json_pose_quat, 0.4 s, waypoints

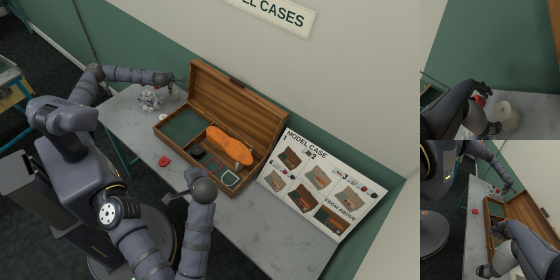R 310 -280 271, 0 0 -100, 34 94 0, 76, tips 15 1 125, 21 92 126, 4 93 126, -12 93 122, -27 92 108. L 613 379 94, 11 14 -98, -60 -78 -18, 61, tips 15 -9 124, 23 -85 125, 6 -85 125, -10 -40 66, -21 -39 59. Base. Camera 114 -636 1122, 36 47 -81, 80 -60 0
{"right": {"position": [0.310, -0.280, 0.271], "rotation": [0.001, -0.173, -0.985, -0.001], "gripper": 0.076, "thumb": [0.015, 0.001, 0.125], "index": [0.021, 0.092, 0.126], "middle": [0.004, 0.093, 0.126], "ring": [-0.012, 0.093, 0.122], "little": [-0.027, 0.092, 0.108]}, "left": {"position": [0.613, 0.379, 0.094], "rotation": [0.083, -0.944, 0.318, -0.029], "gripper": 0.061, "thumb": [0.015, -0.009, 0.124], "index": [0.023, -0.085, 0.125], "middle": [0.006, -0.085, 0.125], "ring": [-0.010, -0.040, 0.066], "little": [-0.021, -0.039, 0.059]}, "base": [0.000, 0.000, 0.000]}

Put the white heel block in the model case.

{"right": {"middle": [0.004, 0.092, 0.126], "little": [-0.027, 0.094, 0.108]}, "left": {"position": [0.611, 0.379, 0.049], "rotation": [0.083, -0.945, 0.314, -0.029], "middle": [0.006, -0.085, 0.126]}}
